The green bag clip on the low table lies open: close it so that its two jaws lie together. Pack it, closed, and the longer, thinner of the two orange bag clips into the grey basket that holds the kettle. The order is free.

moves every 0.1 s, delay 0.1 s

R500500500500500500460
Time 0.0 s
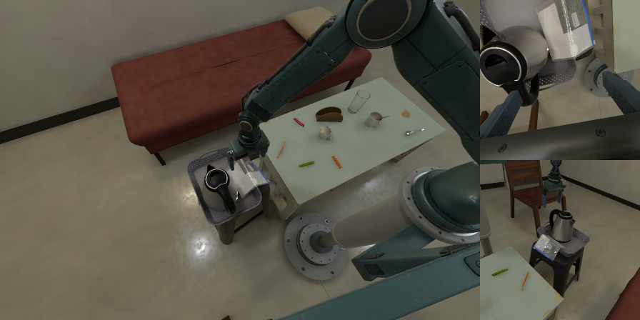C561 R507654332500600500590500544110

R507505503500504500460
R519514508500511500460
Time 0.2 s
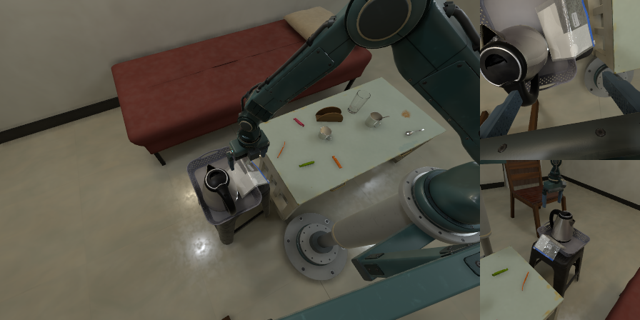C561 R507654332500600500590500543110

R531523513500517500500
R539528517500522500500
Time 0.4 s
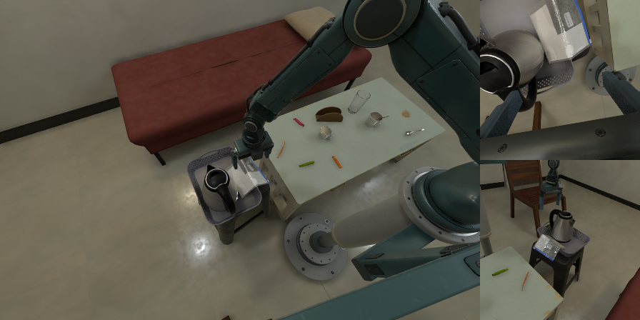C561 R512657334500600500594500534102

R543531518500524500460
R544532519500525500460
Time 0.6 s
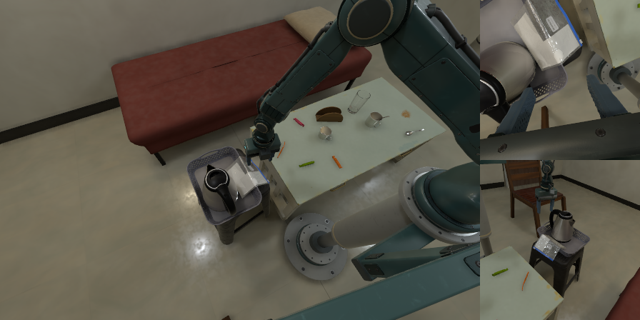C561 R520664338500600500598500518070

R544532518500525500460
R544531519500526500460
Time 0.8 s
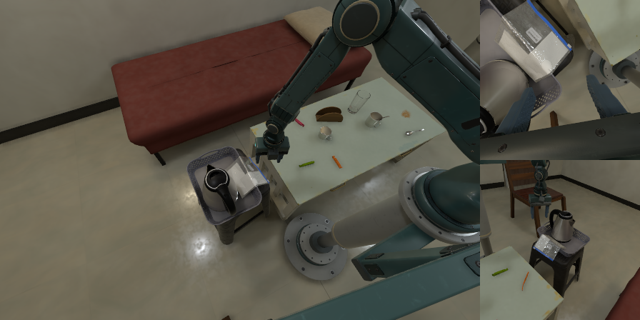C561 R530670342500600500600500500070

R543531518500525500460
R543531519501525500460
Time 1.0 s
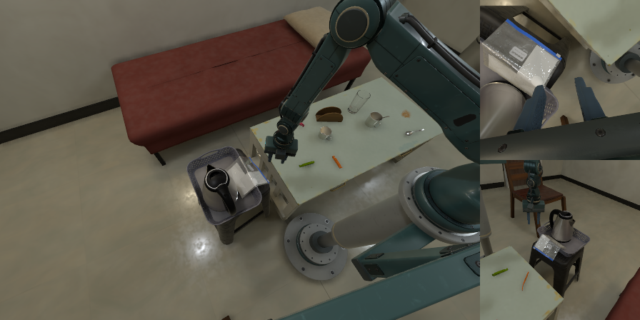C561 R539677346500600499598500482031

R544532518501525499500
R544532519500525499500
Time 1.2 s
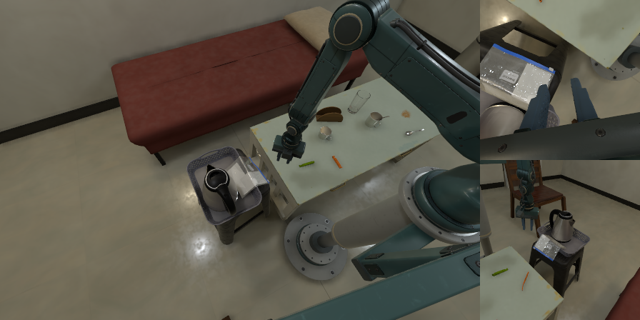C561 R548683350500600500593500464030

R544531519500524500500
R544531519500524500500
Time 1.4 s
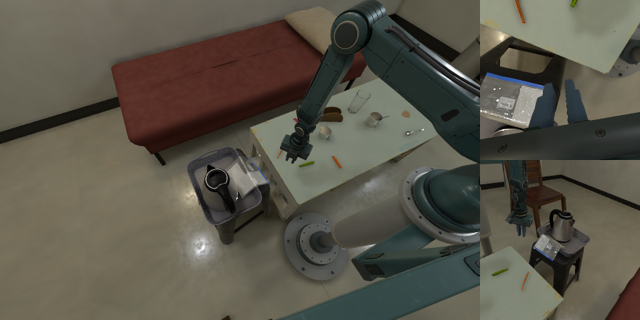C561 R557690354500600500585500448005

R543532518500525500500
R543533517500527500500
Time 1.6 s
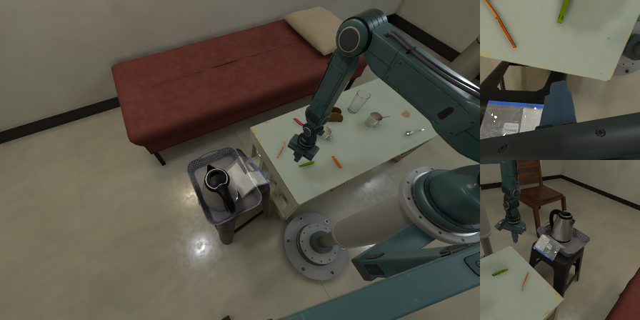C561 R566697358500600499575500434000

R542535514501527500500
R538537509501526500500
